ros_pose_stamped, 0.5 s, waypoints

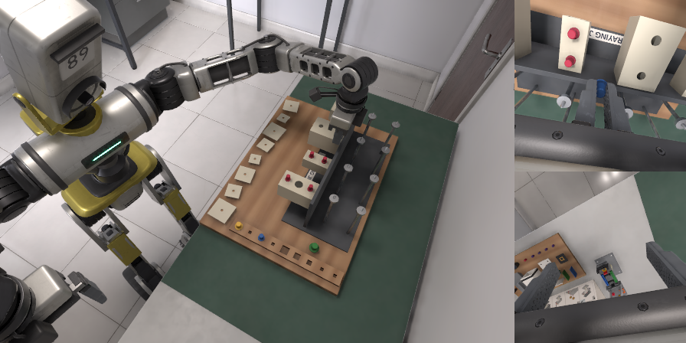R 420 -240 370, 0 0 -100, 0 100 0, 110. L 463 456 210, 0 0 -100, -24 97 0, 11. Base. Camera 671 -102 877, -37 41 -83, 74 67 0
right_pose: {position: {x: 0.4199, y: -0.2399, z: 0.3701}, orientation: {x: 0.000, y: 1.000, z: 0.000, w: 0.000}}
right_gripper: {position: 0.1100}
left_pose: {position: {x: 0.4629, y: 0.4555, z: 0.2103}, orientation: {x: -0.119, y: 0.993, z: -0.002, w: 0.001}}
left_gripper: {position: 0.0111}
base: {forward: 0.0000, left: 0.0000, turn_left: 0.000}

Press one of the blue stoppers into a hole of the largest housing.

right_pose: {position: {x: 0.4201, y: -0.2397, z: 0.3700}, orientation: {x: 0.000, y: 1.000, z: 0.000, w: 0.000}}
left_pose: {position: {x: 0.4358, y: 0.5100, z: 0.1923}, orientation: {x: -0.120, y: 0.993, z: 0.000, w: 0.000}}
left_gripper: {position: 0.0001}
base: {forward: -0.0001, left: 0.0000, turn_left: 0.000}
